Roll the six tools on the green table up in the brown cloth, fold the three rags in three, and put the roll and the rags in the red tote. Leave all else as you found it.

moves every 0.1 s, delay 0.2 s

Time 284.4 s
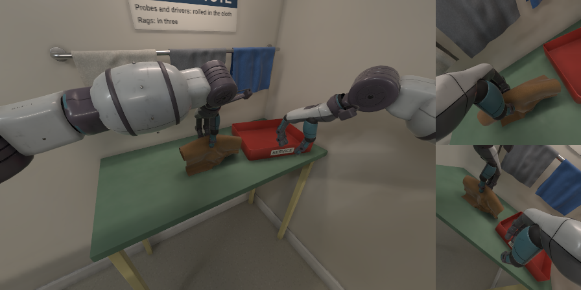C533 R565575368495600506439492579036t521530653i530586654m506586655e669538270 L494580380503600495547494412020t522462653i530422654m506420655e404534303 E483533

L506509489496500498500e500504500
L506510489496500498500
L506509489496500498500
L506511489496500498500
L506510490496500498500
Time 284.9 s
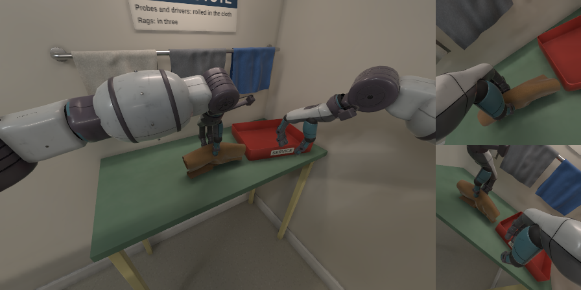C533 R565575369495600506439492579036t521530653i530586654m506586655e669538270 L497585374506599488546486412020t522462653i530422654m506420655e404538304 E483533

L505510490496500498500
L505510490495500497500
L504510491495500497500
L504510492495500497500
L504510492495500498500
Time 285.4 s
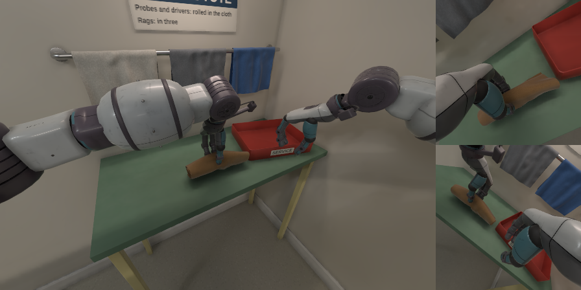C533 R565575369495600506439492579036t521530653i530586654m506586655e669538270 L500590368511597481545478414020t522462653i530422654m506420655e404542304 E483533

L504509492495500498500e500504500
L504507494496500498500
L503505495497500498500
L502503497
hold
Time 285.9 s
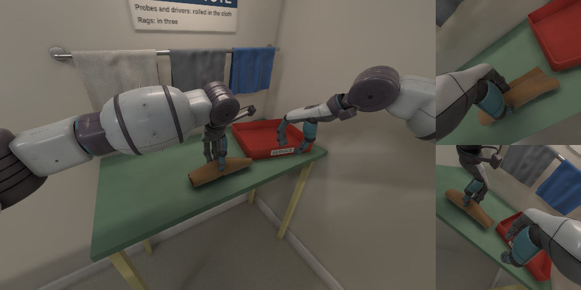C533 R565575368495600506439492579036t521530653i530586654m506586655e669538270 L502594364514595473544470416020t522462653i530422654m506420655e404545303 E483533

L500501500
hold
hold
hold
hold
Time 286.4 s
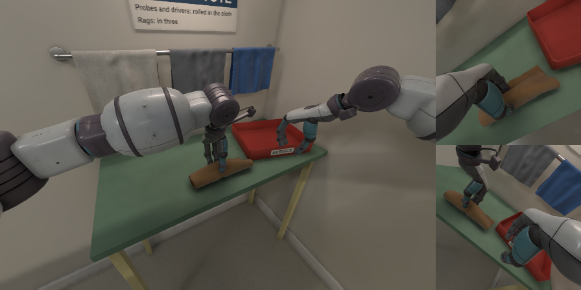C533 R565575368495600506439492579036t521530653i530586654m506586655e669538270 L503595364515595473544469416020t522462653i530422654m506420655e404546303 E483533

hold
hold
hold
hold
hold
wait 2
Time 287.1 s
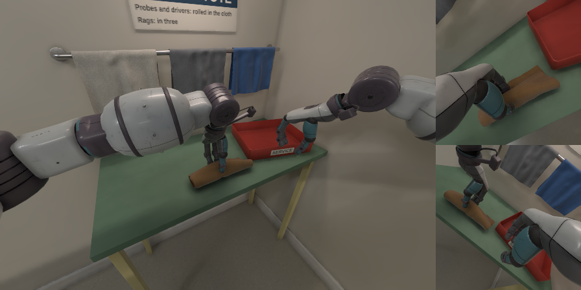C533 R565575368495600506439492579036t521530653i530586654m506586655e669538270 L503595364515595473544469416020t522462653i530422654m506420655e404546303 E483533

hold
hold
hold
hold
hold
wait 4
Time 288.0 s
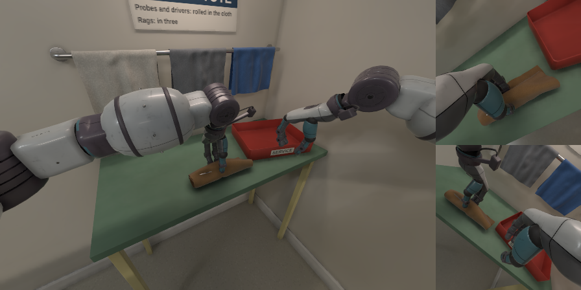C533 R565575368495600506439492579036t521530653i530586654m506586655e669538270 L503595364515595473544469416020t522462653i530422654m506420655e404546303 E483533

hold
hold
hold
hold
hold
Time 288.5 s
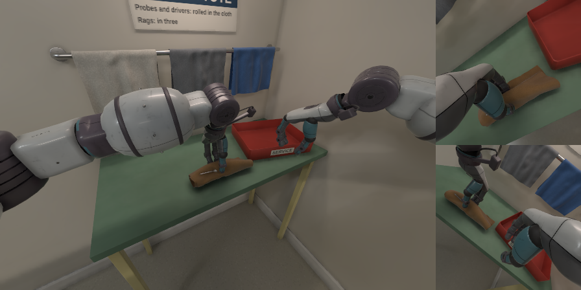C533 R565575368495600506439492579036t521530653i530586654m506586655e669538270 L503595364515595473544469416020t522462653i530422654m506420655e404546303 E483533

hold
hold
hold
hold
hold
hold
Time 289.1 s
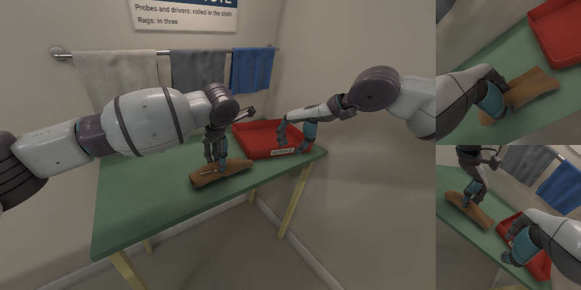C533 R565575368495600506439492579036t521530653i530586654m506586655e669538270 L503595364515595473544469416020t522462653i530422654m506420655e404546303 E483533

hold
hold
hold
hold
hold
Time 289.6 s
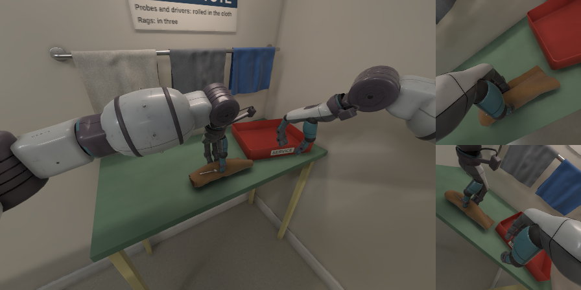C533 R565575368495600506439492579036t521530653i530586654m506586655e669538270 L503595364515595473544469416020t522462653i530422654m506421655e404546303 E483533

hold
hold
hold
hold
hold
hold
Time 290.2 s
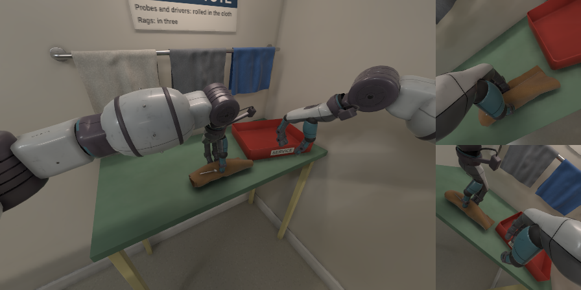C533 R565575368495600506439492579036t521530653i530586654m506586655e669538270 L503595364515595473544469416020t522462653i530422654m506421655e404546303 E483533

hold
hold
hold
hold
hold
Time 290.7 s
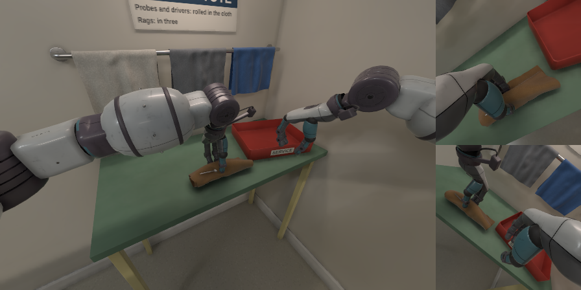C533 R565575368495600506439492579036t521530653i530586654m506586655e669538270 L503595364515595473544469416020t522462653i530422654m506421655e404546303 E483533

hold
hold
hold
hold
hold
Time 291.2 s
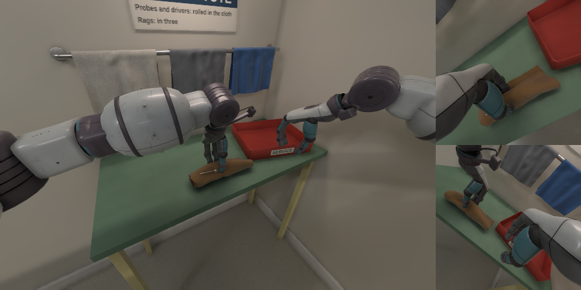C533 R565575368495600506439492579036t521530653i530586654m506586655e669538270 L503595364515595473544469416020t522462653i530422654m506421655e404546303 E483533

hold
hold
hold
hold
hold
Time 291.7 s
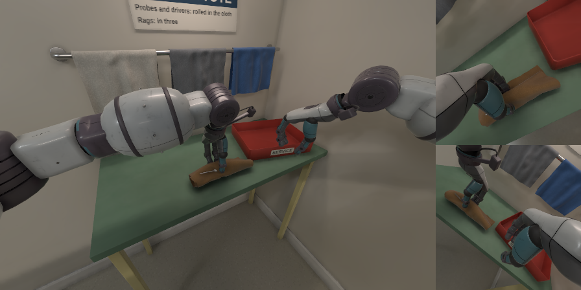C533 R565575368495600506439492579036t521530653i530586654m506586655e669538270 L503595364515595473544469416020t522462653i530422654m506421655e404546303 E483533

hold
hold
hold
hold
hold
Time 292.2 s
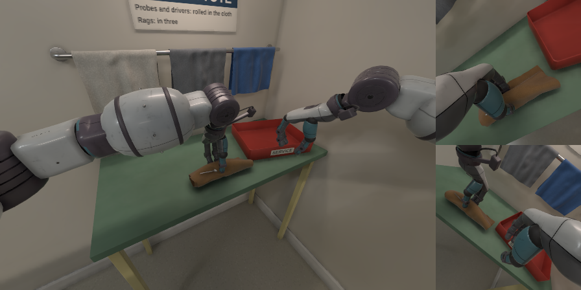C533 R565575368495600506439492579036t521530653i530586654m506586655e669538270 L503595364515595473544469416020t522462653i530422654m506421655e404546303 E483533

hold
hold
hold
Lt501489497
hold
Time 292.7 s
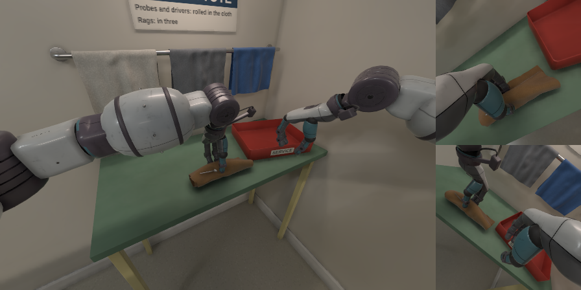C533 R565575368495600506439492579036t521530653i530586654m506586655e669538270 L503595364515595473544469416020t522462653i530422654m506421655e404546303 E483533

hold
hold
hold
hold
hold
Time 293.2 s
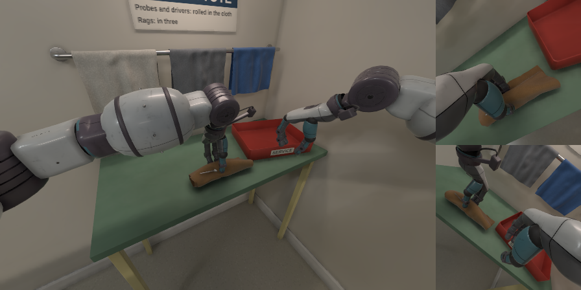C533 R565575368495600506439492579036t521530653i530586654m506586655e669538270 L503595364515595473544469416020t522462653i530422654m506421655e404546303 E483533

hold
hold
hold
L500500499
L500501499
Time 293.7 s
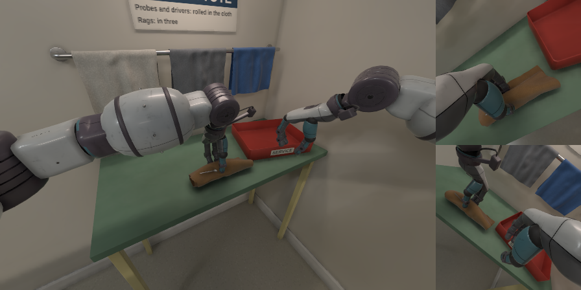C533 R565575368495600506439492579036t521530653i530586654m506586655e669538270 L503595364515595473544469416020t522462653i530422654m506421655e404546303 E483533

L500503499
L500505499
L501506499
L501506499
L501506499t500495499i500502499m500500499
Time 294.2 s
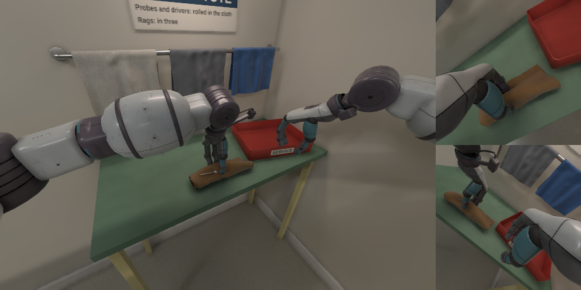C533 R565575368495600506439492579036t521530653i530586654m506586655e669538270 L503597363515595473544469416020t522462653i530422654m506421655e404547303 E483533

L501505499t500507500i500493500m500492500
L501503499501500501500t500514500i500487500m500489499
L500501499502500501500t500516500i500487500m500488500
L500499499502500501500t500510500m500493500
L500499499502500501500i500497500
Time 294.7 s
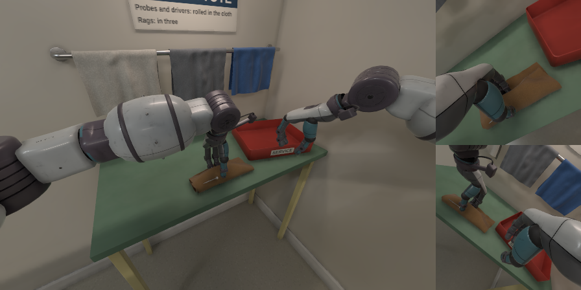C533 R565575368495600506439492579036t521530653i530586654m506586655e669538270 L503599363514596474544471415044t521474653i530409654m506410654e404548303 E483533

L501498500503500501500
L501499500503500501500
L500498500502500502500t500499500
L500499499502500502500
L500498499503500502500
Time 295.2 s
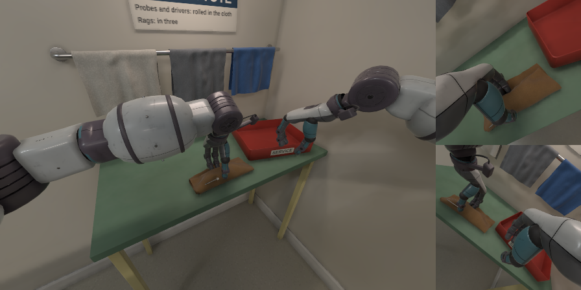C533 R565575369495600506439492579036t521530653i530586654m506586655e669538270 L503598363512597478545475414051t521478653i530407654m506407654e405547303 E483533

L500499499503500501500
L500498500503500501500
L500499500502500501500
L501499499502500501500
hold
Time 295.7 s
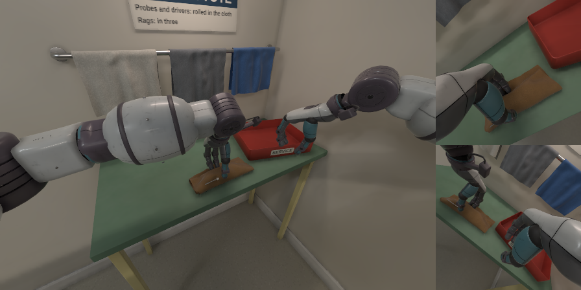C533 R565575369495600506439492579036t521530653i530586654m506586655e669538270 L503598363509598483546481413050t521477653i530407654m506407654e404546303 E483533

L500499500501500501500
hold
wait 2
L500499500t500504500i500496500m500496500
L501498500501500500500t500508500i500493500m500492500
L501496500502500501500t500511500i500490500m500490500e501493501
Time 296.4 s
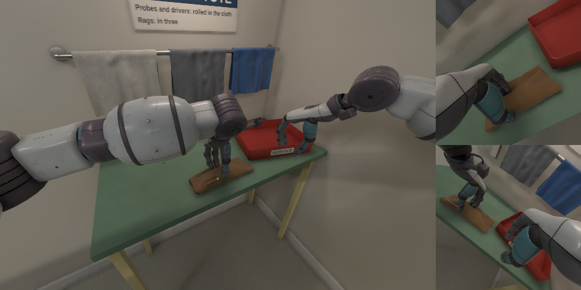C533 R565575369495600506439492579036t521530653i530586654m506586655e669538270 L503597363508598485546483413050t521477653i530406654m506406654e405546304 E483533

L501494500502500502500t500511500i500490500m500490500
L501492500503500502500t500511500i500490500m500490500
L501492500503500502500t500507500
L501492501504500502500
L501492502504500502500
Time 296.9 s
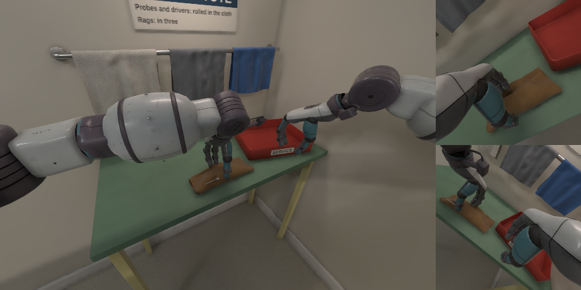C533 R565574368495600506439492579036t521530653i530586654m506586655e669538270 L503594363506599489546487412081t521493653i530391655m506391654e405542304 E483533

L501493503504500502500
L502494503504500502500
L502495504504500502500
L502496505504500502500
L502496505504500502500
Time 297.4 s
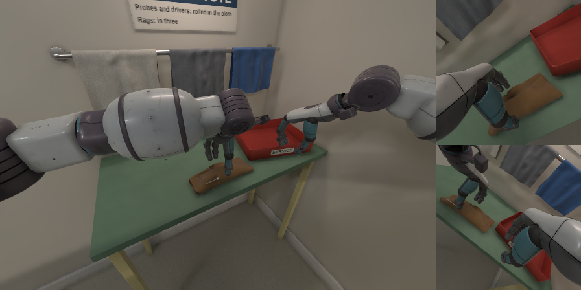C533 R565574368495600506439492579036t521530653i530586654m506586655e669538270 L504591365502600496546495412085t521495653i530390654m506389654e407539305 E483533

L503496505504500502500
L503496505504500502500
L503497505504500502500
L502497504504500502500
L502498502
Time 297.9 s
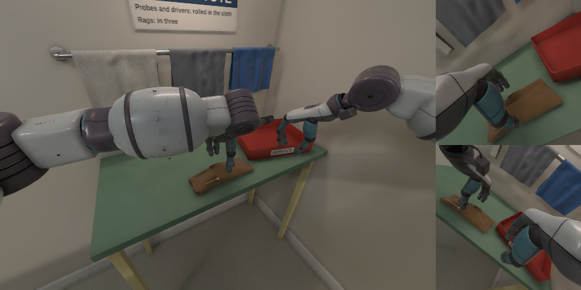C533 R565574368495600506439492579036t521530653i530586654m506586655e669538270 L505589368499600503547503412085t521495653i530390654m506389654e409537306 E483533

L501499501501500501500
L500499501
hold
hold
hold
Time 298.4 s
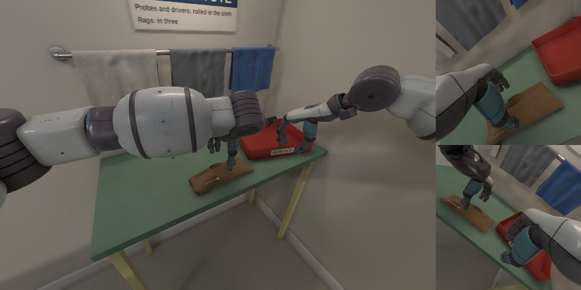C533 R565574368495600506439492579036t521530653i530586654m506586655e669538270 L506588369497600506547507412085t521495653i530390654m506389654e410537306 E483533

L499502501e501497500
L499503502
L497504503
L496507504499500499500
L495509505
L495510505499500499500
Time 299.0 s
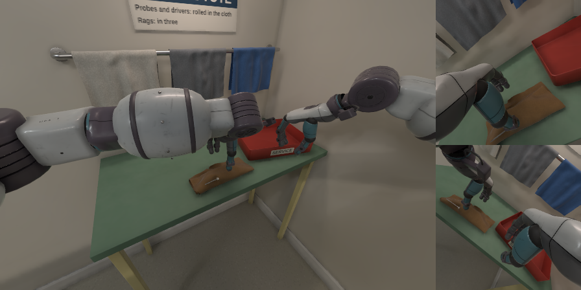C533 R565575369495600506439492579036t521530653i530586654m506586655e669538270 L505590370497600505547506412085t521495653i530390654m506389654e410537306 E483533

L495509505499500499500
L496508504
L498506503499500500500
L499506502
L499505503
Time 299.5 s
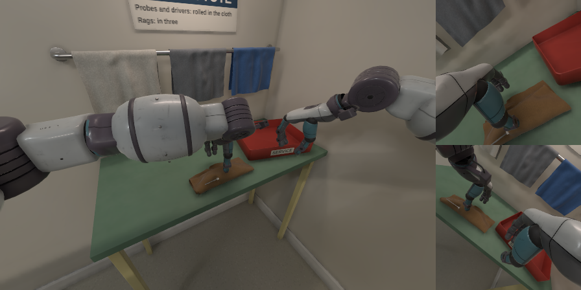C533 R565575369495600506439492579036t521530653i530586654m506586655e669538270 L502594372498600503547504412085t521495653i530390654m506389654e408540305 E483533

L498504503
L497502505
L496502506
L496501507
L496500508e500497500
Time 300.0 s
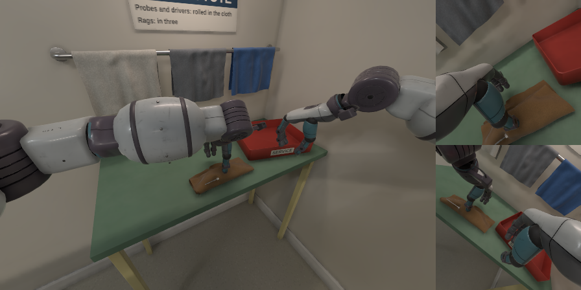C533 R565575369495600506439492579036t521530653i530586654m506586655e669538270 L501596374498600503547503412085t521495653i530390654m506389654e408541305 E483533

L495500509e500496500
L495500508
L495500508
L496500508
L495500509
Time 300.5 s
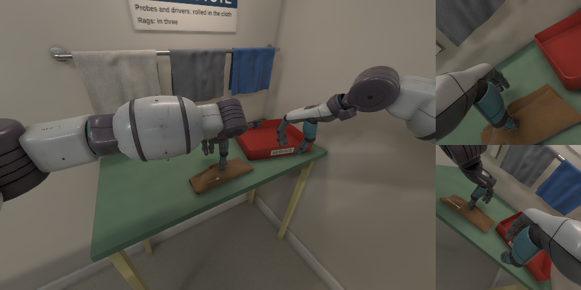C533 R565575369495600506439492579036t521530653i530586654m506586655e669538270 L499596379498600503547503412085t521495653i530390654m506389654e408541305 E483533

L495500508
L496500507
L497500506
L498500505
L498500503
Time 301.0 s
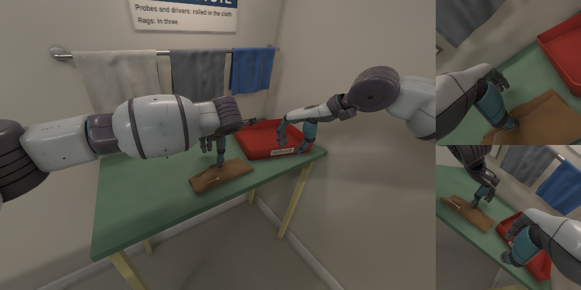C533 R565575369495600506439492579036t521530653i530586654m506586655e669538270 L497596383498600503547503412085t521495653i530390654m506389654e407541305 E483533

L499500502
hold
hold
hold
hold
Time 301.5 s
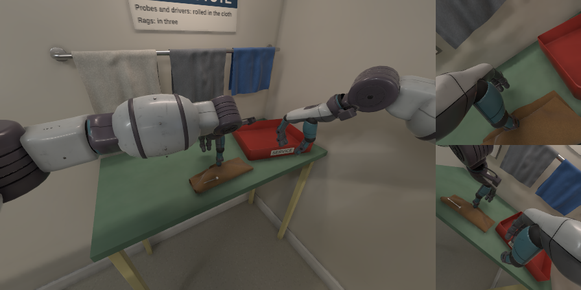C533 R565575369495600506439492579036t521530653i530586654m506586655e669538270 L496596384498600503547503412085t521495653i530390654m506389654e407541305 E483533

L500499499
L500497498
L500495497501500501500
L500493495502500501500
L501493492e497493499
L501493490501500501500
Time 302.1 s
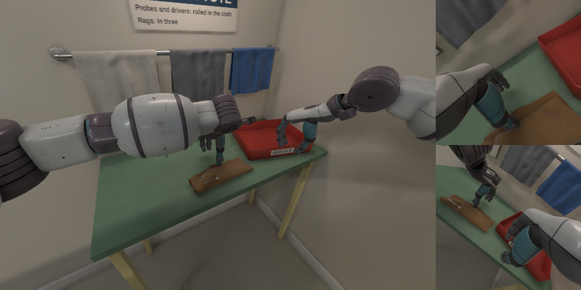C533 R565575369495600506439492579036t521530653i530586654m506586655e669538270 L496595383498600504547504412085t521495653i530390654m506389654e407540305 E483533

L501495489501500501500
L501496487
L501498485
L501499484
L501501485
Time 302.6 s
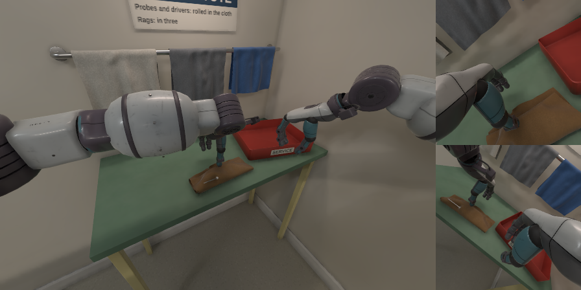C533 R566574368495600506439492579036t521530653i530586654m506586655e669538270 L497592377497600506546507412085t521495653i530390654m506389654e405538304 E483533

L502502487e499498499
L501503491
L501503494
L500505497
L500505499
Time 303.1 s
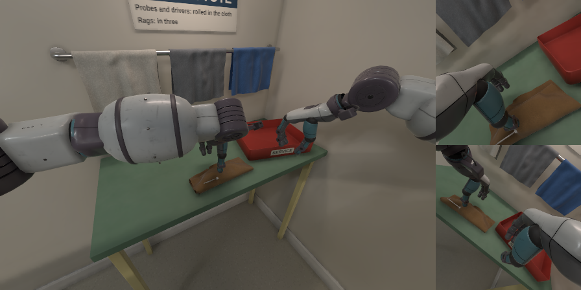C533 R565575369495600506439492579036t521530653i530586654m506586655e669538270 L497593370497600506546507412085t521495653i530390654m506389654e403539303 E483533

L500505500
L500505499
L500506499
L500506499
L500505500
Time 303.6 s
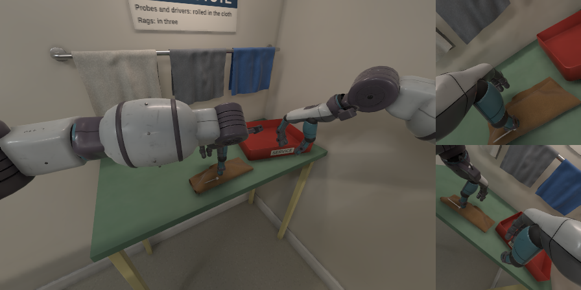C533 R565575369495600506439492579036t521530653i530586654m506586655e669538270 L497595370497600506546507412085t521495653i530390654m506389654e403540303 E483533

L500504500
L500503500
L500502500
L500502500
hold
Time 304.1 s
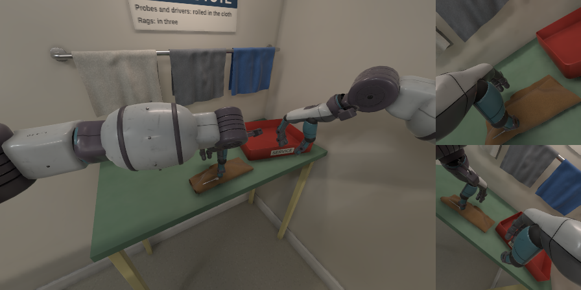C533 R565575369495600506439492579036t521530653i530586654m506586655e669538270 L497597370497600506546507412084t521494653i530390654m506389654e403541303 E483533

hold
Lt501501501
hold
hold
Lt500502500
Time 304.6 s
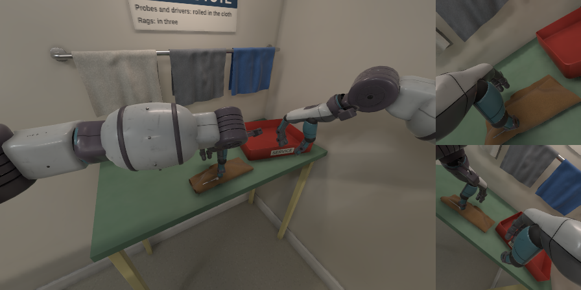C533 R565575369495600506439492579036t521530653i530586654m506586655e669538270 L497597370497600506546506412084t521494653i530390654m506389654e403541303 E483533

hold
hold
hold
hold
L500501500
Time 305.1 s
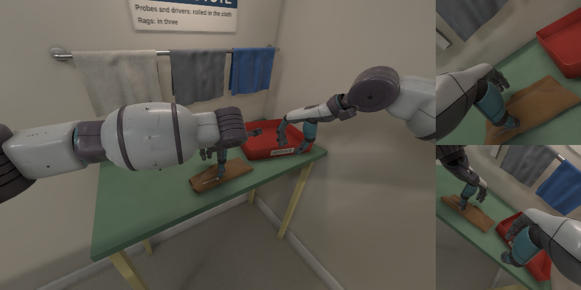C533 R565575369495600506439492579036t521530653i530586654m506586655e669538270 L497597370497600506547506412084t522494654i530390654m506389654e403541303 E483533

L500499499502500501500t499502499
L500496499
L500493499502500501500
L499490499503500502500e499490500
L499489499503500502500t500499500
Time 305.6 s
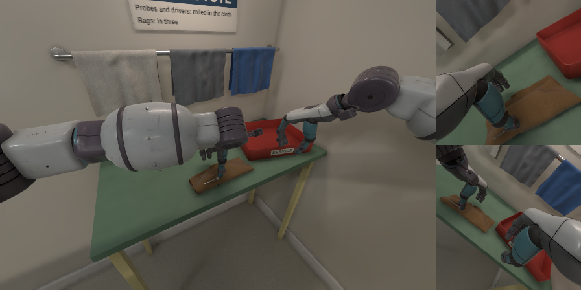C533 R565575369495600506439492579036t521530653i530586654m506586655e669538270 L497596369497600507547508412086t521496653i530390654m506389654e403541303 E483533

L498489498503500501500
L496490496502500501500
L491493493
L488496490501500501500
L485498488
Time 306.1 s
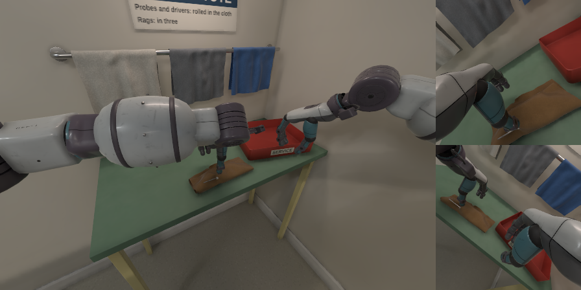C533 R565574368495600506439492579036t521530653i530586654m506586655e669538270 L496590368494599512546513412086t521496653i530390654m506389654e401537302 E483533

L483499487e483497490
L482499487e482496489
L482499486e483497489
L484501486e482500489
L485501488e485501490
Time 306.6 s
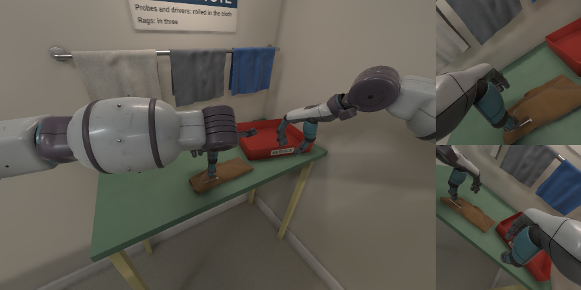C533 R565575369495600506439492579036t521530653i530586654m506586655e669538270 L487589362494599513546514412086t521496653i530390654m506389654e392536297 E483533

L487503491e486501491
L489504492
L492505494
L494505495
L497505497
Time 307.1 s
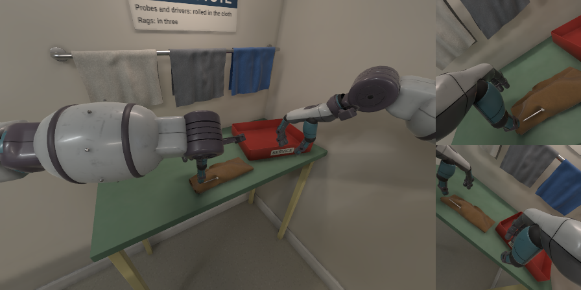C533 R565575368495600506439492579036t521530653i530586654m506586655e669538270 L480591356494599513546514412086t521496653i530390654m506389654e386537293 E483533

L498503498
hold
L499500500
hold
hold
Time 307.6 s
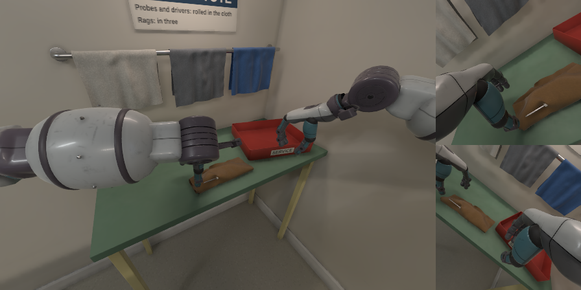C533 R565575369495600506439492579036t521530653i530586654m506586655e669538270 L479592355493599512546514412086t521496653i530390654m506389654e385537292 E483533

hold
L500501501
L500503502
L500504502
L500504502
L501504503
L501505503
L501504503
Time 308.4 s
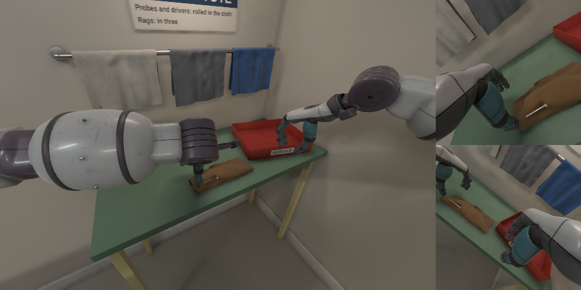C533 R565575368495600506439492579036t521530653i530586654m506586655e669538270 L479594356493599512546514412086t521496653i530390654m506389654e385538292 E483533

L502503502
L503502502
L503502502
L503501503
L504501503
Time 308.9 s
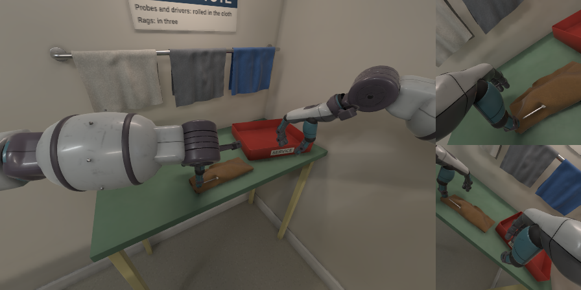C533 R565575369495600506439492579036t521530653i530586654m506586655e669538270 L480595357493599512546514412086t521496653i530390654m506389654e386540293 E483533

L504500503
L503500502e503497502
L503500502
L503501502
L504501502
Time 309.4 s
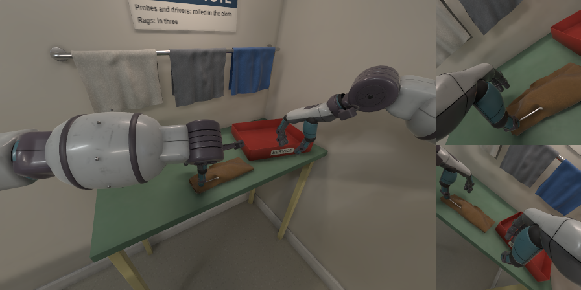C533 R565575369495600506439492579036t521530653i530586654m506586655e669538270 L482596359493599512546514412086t521496653i530390654m506389654e388540294 E483533

L504501503
L503500503
L503500502t501499500
L503500502t501499501
L503501503
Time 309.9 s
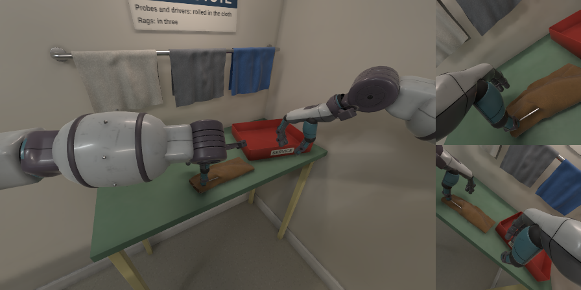C533 R565575369495600506439492579036t521530653i530586654m506586655e669538270 L483596360493599512546514412086t521496653i530390654m506389654e390540295 E483533

L503501503
L504500502
L504500502t500499500
L503500502
L502501502t500500499
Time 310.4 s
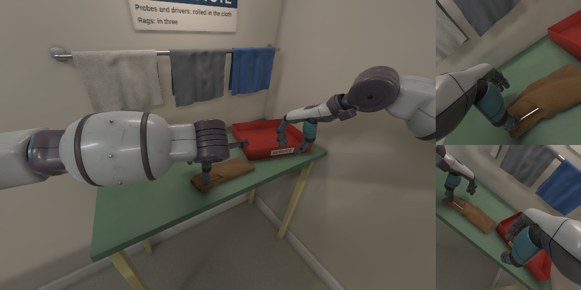C533 R565575369495600506439492579036t521530653i530586654m506586655e669538270 L485596361493599512546514412085t521495654i530390654m506389654e392540297 E483533

hold
L501500501
hold
L501500500
hold
